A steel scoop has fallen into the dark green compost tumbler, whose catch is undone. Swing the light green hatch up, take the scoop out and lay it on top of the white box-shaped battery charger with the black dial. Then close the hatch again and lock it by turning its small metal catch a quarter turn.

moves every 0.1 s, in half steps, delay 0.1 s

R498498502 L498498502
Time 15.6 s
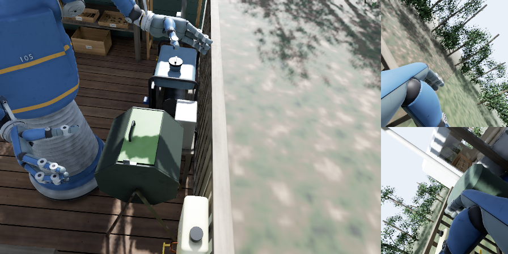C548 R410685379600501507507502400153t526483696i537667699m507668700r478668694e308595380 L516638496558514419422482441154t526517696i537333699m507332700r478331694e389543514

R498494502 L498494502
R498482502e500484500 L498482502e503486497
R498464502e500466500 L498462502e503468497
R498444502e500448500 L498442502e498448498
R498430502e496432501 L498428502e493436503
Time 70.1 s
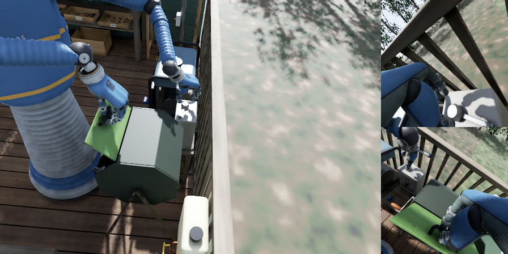C548 R428702444467594502594533497000t527563698i536587699m508586699r479589693e330596388 L521761544492599513413500450068t527472698i542379700m511378700r482435606e458650612

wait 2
R485504501498502489500 L492468500
R471510500497502479500 L483434502
R457518501498502465500 L474392504
R447524500498502456500 L466368507500502498500e499442539
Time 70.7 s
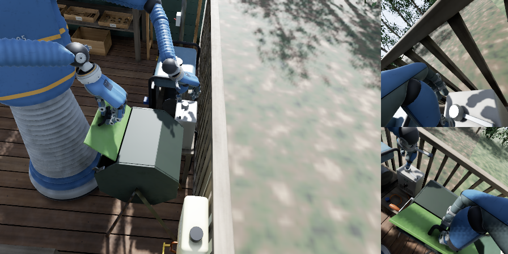C548 R427703444472596502596528497000t527563698i536587699m508586699r479589693e328595386 L521756544492599513413500450068t527472698i542379700m511378700r482435606e458648613

R442530501498500452500 L458360505500508492500e493438548
R440534501498500452500 L452368505499516485500
R442536501498500452500 L449398507501524476500
R446538502498500452500 L449428509501528469500
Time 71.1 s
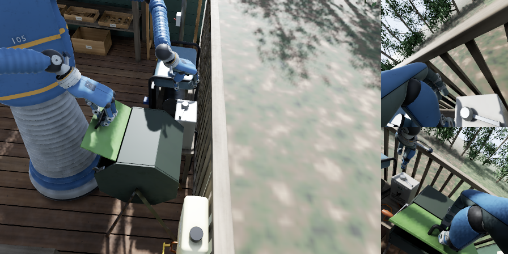C548 R421708444498600500600502497000t527563698i536587699m508586699r479590693e315597376 L515735545499599513411505455068t527472698i542379700m511378700r482435606e457638621

R450538503498502452500 L449458507501532467500
R456540502498502452500 L451472507502534466500
R463542502500502453500e404664470 L451478507500534465500
R467542501500502453500 L451480509500534463500
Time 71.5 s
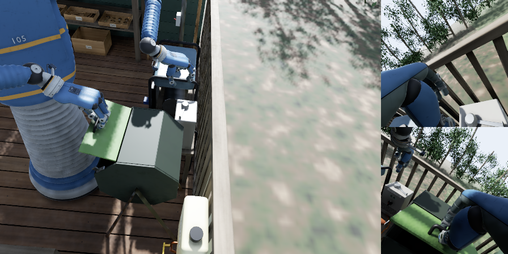C548 R416714445524597499597476497000t527564697i536588699m508587699r479590694e302616367 L509728546520597512407523471068t527472698i542379700m511378700r482435606e454630629

R475544501498502452500 L451480507500534463500
R487542501498502454500 L453482508500534463500
R529518498499502467500 L455482508500534463500
R577492495500502484500e532536520 L455484508500534465500
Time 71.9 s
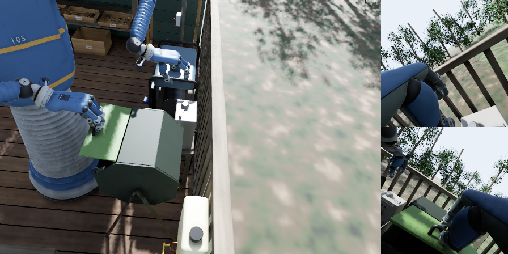C548 R414720445546589499589454497000t527563697i536587699m508586699r479590693e287640365 L504724547542591506410542488068t527472698i542379700m511378700r482435606e451626634

R621472492500502498500e589480524 L457486509500534465500
R643468493501502506500e617452528 L459486509500534465500
R649476493500502510500e629442537 L461488508499530469500
R647484494499502512500e627444545 L466490507497526475500
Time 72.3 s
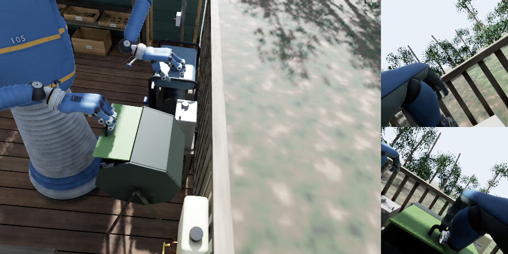C548 R431717444548588499588452497000t526563697i536587698m508585698r479589693e294643368 L499721547559580497420560504068t527472698i542379700m511378700r482435606e449624637

R639496494500502510500 L474494504500516484500
R624504495500502508500
R587510497500504500500
R548514498499504494500
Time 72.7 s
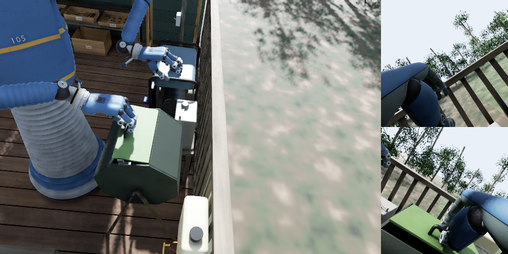C548 R452717443541591500591459498000t526563697i536587698m508585698r479589693e313633375 L496720548567574491427567510068t527472698i542379700m511378700r482435606e448624638

R514514501499504487500
R498514502498502483500
R491516502498502483500
R491516502500502484500
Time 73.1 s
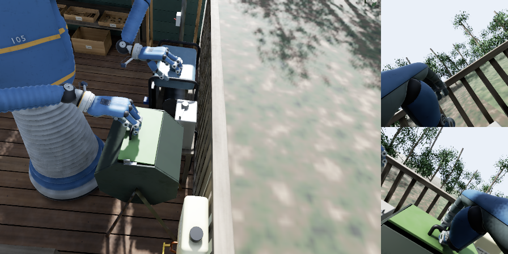C548 R456719443544590499590456497000t526563697i536587698m508586698r479589693e316636378 L496720548566574491426567511068t527472698i542379700m511378700r482435606e448624639

R491516502500502484500
R493514503499502485500 L498498502
R493506503499502487500
hold
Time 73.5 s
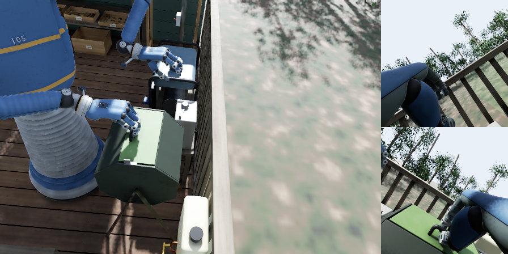C548 R455722443551586499586449497000t526563697i536587698m508586698r479589693e312646378 L496720548566574491426567511068t527472698i542379700m511378700r482435606e448623639

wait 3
Rt501511496i500495498m500493496r500497499
Rt500504499i500498500m500498499r500499500
R496496501t500499500i500501500m500501500r500501500
Rt500498500i500502500m500502500r500502500 L498498500
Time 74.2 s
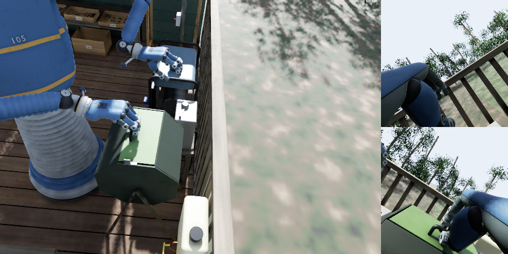C548 R455722443553585499585447497000t526562697i536587699m507586699r479590694e311648378 L496720548566574491426567511068t527472698i542379700m511378700r482435606e448623639

R493494503t500496500i500503499m500503499r500504500
Rt500496500i500504500m500504500r500504500
R492494500t500486501i500513501m500511500r500512500
R490490500t501483500i500513501m500516501r500511500e497498497
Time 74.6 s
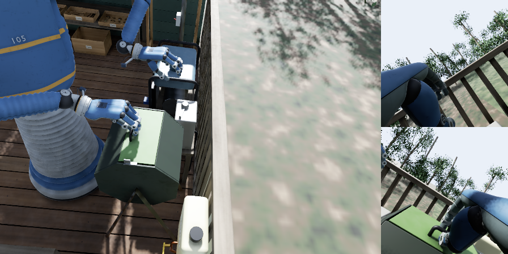C548 R455721443553585499585447496006t526558697i536591698m507590698r479594694e310648378 L496720548566574491426567511068t527472698i542379700m511378700r482435606e448623639

R478470499t501482500m500512501e489484487
R465450500t500485500e482470480
R457434490502510502500e484458478
R461430481505522505500t500502500e494454482
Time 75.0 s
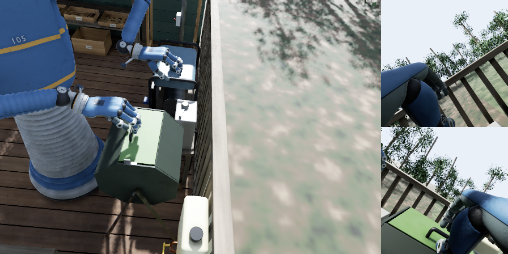C548 R452717443553585498584447496038t527540697i536603699m507604699r478604694e309647376 L496720548566574491426567511068t527472698i542379700m511378700r482435606e448623639

R475446466506534508500t500506501e511468496
R491466457508542510500t500507501e528482511
R503482451508548510500i500501500e544496524
R509488451506550510500e549504529
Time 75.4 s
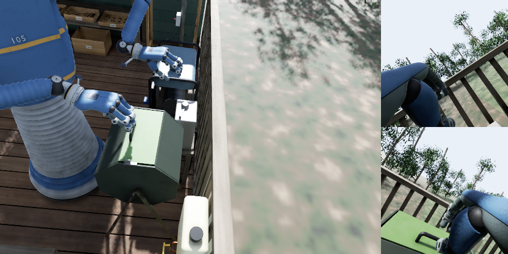C548 R449709438550586493584450480033t527544698i536603699m507604699r479604694e308642374 L496720548566574491426567511068t527472698i542379700m511378700r482435606e448623639

R509488449506550510500e554506535
R509490449506550510500e557508539
R510490447506552510500e556508541
R510492447506552510500e558508544
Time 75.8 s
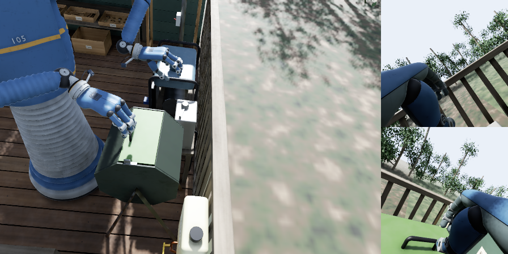C548 R450707429542589484578455456032t527545698i537604699m507604700r479604694e315643379 L496720548566574491426567511068t527472698i542379700m511378700r482435606e448623639

R512492447506552510500e561508549
R512492447506552510500e559506548
R512490447506552510500e562504553
R510490447506552510500e561502555
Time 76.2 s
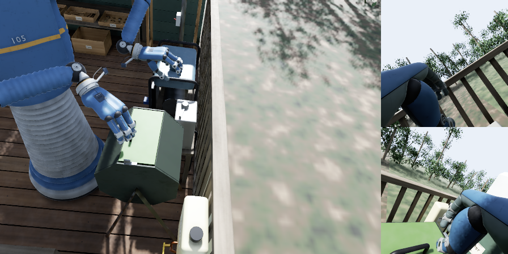C548 R452707421532592479565462434032t527545698i537604699m507604700r479604694e323644385 L496720548566574491426567510068t527472698i542379700m511378700r482435606e448623639

R510490447506550510500e561502557
R510490445506550510500
R510490445504550509500
R512490445505552507500
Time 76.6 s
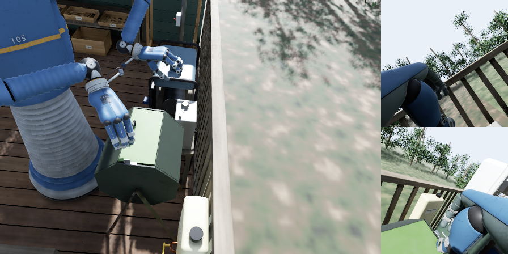C548 R454706412521595476546469417032t527546698i537604699m507604700r479604694e332644393 L496720548566574491426567510068t527472698i542379700m511378700r482435606e448623639

R512492445505552507500
R512490445506552508500
R511494443506550508500e561490575
R510500447505548507500e560492581
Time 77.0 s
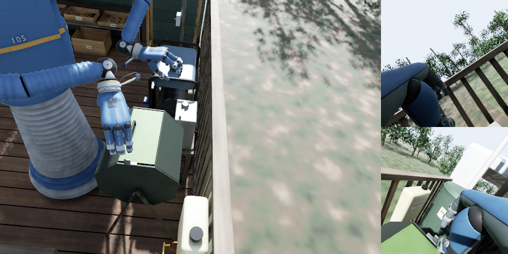C548 R455705403509597476523474406032t527546698i537604699m507604700r479604694e341643403 L496720548566574491426567510068t527472698i542379700m511378700r482435606e448623639

R505524460503536505500e546506570
R501546476500522502500
R498546489498510500500
hold
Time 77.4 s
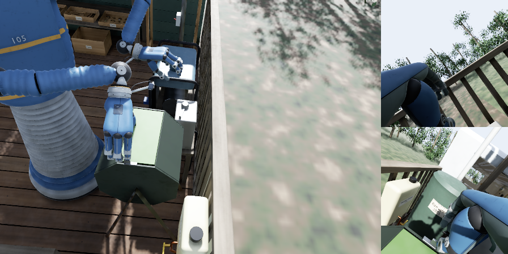C548 R456708397500598478506478403032t527546698i537604699m507604700r479604694e348642413 L496720548566574491426567510068t527472698i542379700m511378700r482435606e448623639

hold
hold
hold
hold
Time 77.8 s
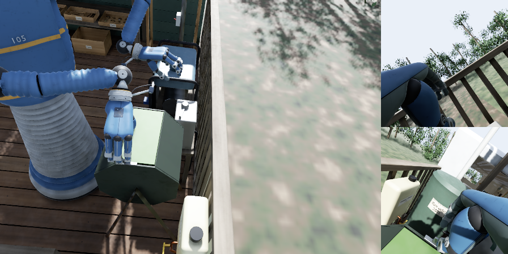C548 R456711397501597477505477403032t527546698i537604699m507604700r479604694e349644415 L496720548566574491426567511068t527472698i542379700m511378700r482435606e448623639

R500516500
R502530500
R502544500
R502544500
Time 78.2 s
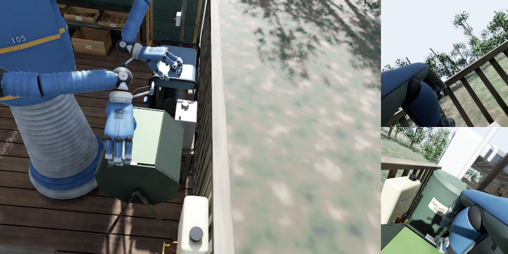C548 R457714397500597477505477403032t527546698i537604699m507604700r479604694e349645415 L496720548566574491426567511068t527472698i542379700m511378700r482435606e448623639

R500538500
R498532500
R496522499
hold
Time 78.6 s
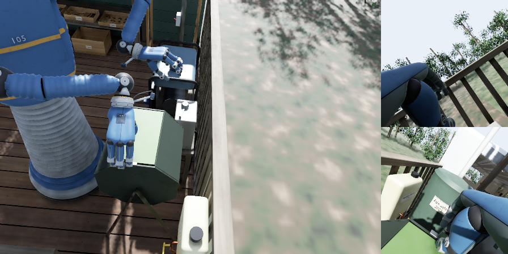C548 R457720397500597477505477403032t527546698i537604699m507604700r479604694e349647418 L496720548566574491426567511068t527472698i542379700m511378700r482435606e448623639

R496504501
hold
hold
Rt500506500i500496500m500495500r499495500
hold
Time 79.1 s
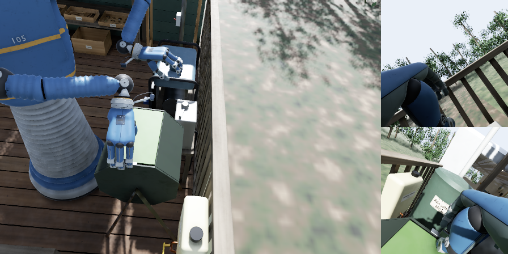C548 R457721397501597476505476403032t527546698i537604699m507604700r479604694e349648418 L496720548566574491426567511068t527472698i542379700m511378700r482435606e448623639

Rm500495500r500495500
Rt500505500i500496500m500495500r500495500
Rt500505500m500495500r500495500
Rt500505500i500496500m500495500r500495500
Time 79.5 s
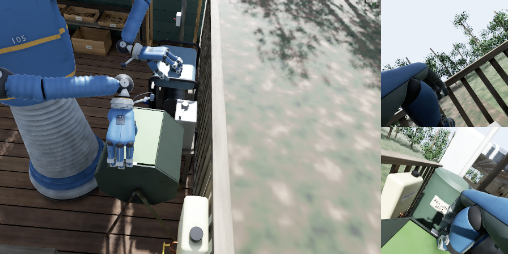C548 R457721397501597477505477403021t527552698i536600699m507598700r478598694e349648418 L496720548566574491426567511068t527472698i542379700m511378700r482435606e448623639

Rt500505500i500496500m500495500r500495500
Rt499505500i501496500m500495500r500495500
Rt499505500i501496500m500495500r500495500
Rt500505500i500496500m500495500r500495500
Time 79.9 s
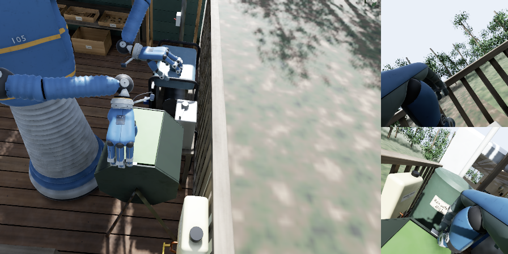C548 R457721397501597477505477403009t527558698i537595699m507592700r478592694e349648418 L496720548566574491426567511068t527472698i542379700m511378700r482435606e448623639

Rt500505500i500496500m500495500r500495500
Rt500500499i500496500m500500499r500496500
Rt500504499i500499500m500498499
Rt501509497i500497499m500497498
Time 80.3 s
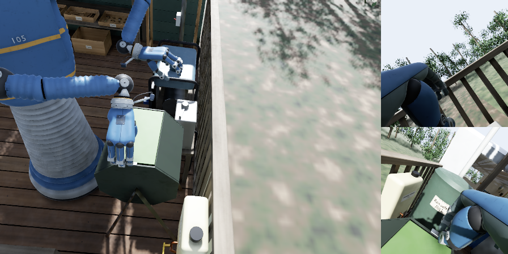C548 R457721397501597477505477403003t526561699i537591700m507588700r478586694e349648418 L496720548566574491426567511068t527472698i542379700m511378700r482435606e448623639

Rt501515495i499495497m500495498
Rt502515495i499493497
Rm500494498
Ri500493498
hold
Rt501514496
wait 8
R496496499
hold
hold
R496496499498490500500
R494496499496478499500
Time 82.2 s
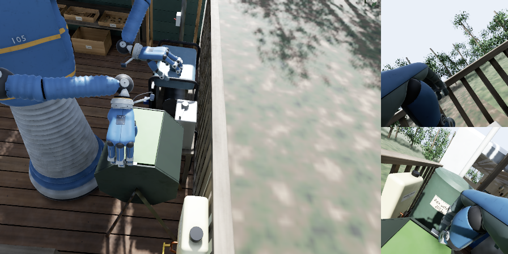C548 R457721397501597477505477403001t526563698i537591699m507588700r478585694e349648418 L496720548566574491426567511068t527472698i542379700m511378700r482435606e448623639

R494496501496466499500e458512441
R492496500497458497500
R491498502497452497500
R491498502497450497500
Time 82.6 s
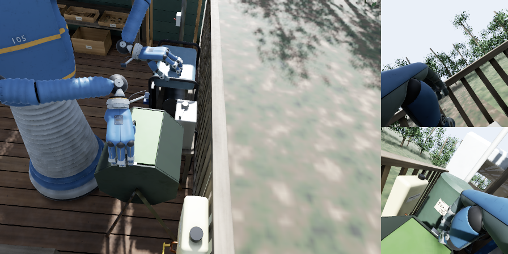C548 R457721397504597475519475405001t527562698i537592700m507586700r478585694e344649410 L496720548566574491426567511068t527472698i542379700m511378700r482435606e448623639

R491498502497448497500
R491498502497448497500i499490496m501499499
R491498502497448497500
R489498502497448497500e432490429
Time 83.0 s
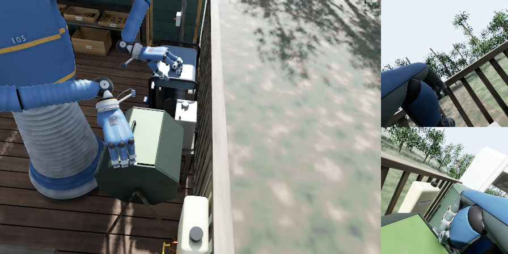C548 R457721397513596475543472414000t527563698i537593700m507584699r478585694e334649397 L496720548566574491426567511068t527472698i542379700m511378700r482435606e448623639

R490498500497448497500e431490433
R488498499498450498500e428490437
R488498497499450496500e428488439
R488498497499448496500e425484440
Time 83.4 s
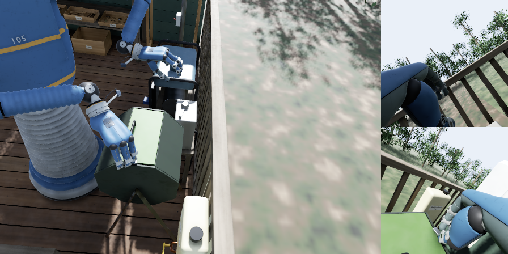C548 R457721398520595477564469430001t527563698i537593700m508585699r478585694e324647387 L496720548566574491426567511068t527472698i542379700m511378700r482435606e448623639

R489498495497448493500e426486444
R489498495497448493500e429482449
R489498495497448493500t499513496e432482454
R489498493500448492500
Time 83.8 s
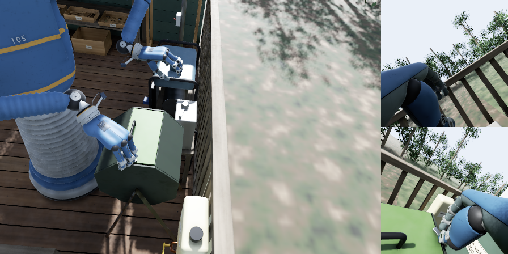C548 R456721398527595482580468450001t527563698i537593700m508586699r478585694e314644378 L496720548566574491426567511068t527472698i542379700m511378700r482435606e448623639

R489498493500448492500
R490498492500448492500
R490498492500450492500
R490498490500450492500
